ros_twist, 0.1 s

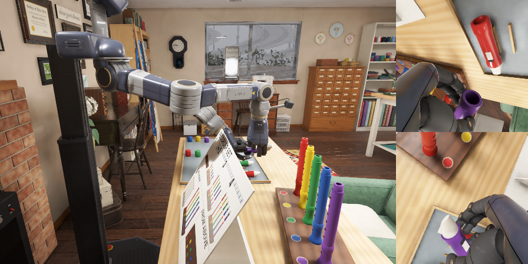R 619 -321 158, 31 57 -76, -35 -68 -65, 36, tips 15 20 124, 24 71 125, 7 71 125, -10 40 66, -21 39 60. L 590 -285 135, 95 -18 -24, 30 61 73, 22, tips 15 -28 124, 24 -66 125, 6 -65 125, -10 -43 56, -22 -42 51. Base. Camera 128 -1125 496, 26 92 -29, 96 -27 -1

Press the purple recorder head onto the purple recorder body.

right_twist: {linear: {x: 0.003, y: 0.003, z: -0.006}, angular: {x: 0.00, y: 0.00, z: 0.00}}
right_gripper: {position: 0.028}
right_thumb: {thumb_x: 0.000, thumb_y: 0.012, thumb_z: 0.000}
right_index: {index_x: 0.000, index_y: -0.015, index_z: 0.000}
right_middle: {middle_x: 0.000, middle_y: -0.015, middle_z: 0.000}
right_ring: {ring_x: 0.000, ring_y: 0.000, ring_z: 0.000}
right_little: {little_x: 0.000, little_y: 0.000, little_z: 0.000}
left_twist: {linear: {x: 0.000, y: 0.000, z: 0.000}, angular: {x: 0.00, y: 0.00, z: 0.00}}
left_gripper: {position: 0.006}
left_thumb: {thumb_x: 0.000, thumb_y: 0.000, thumb_z: 0.000}
left_index: {index_x: 0.000, index_y: 0.000, index_z: 0.000}
left_middle: {middle_x: 0.000, middle_y: 0.000, middle_z: 0.000}
left_ring: {ring_x: 0.000, ring_y: 0.000, ring_z: 0.000}
left_little: {little_x: 0.000, little_y: 0.000, little_z: 0.000}
cmd_vel: {linear: {x: 0.000, y: 0.000}, angular: {z: 0.00}}
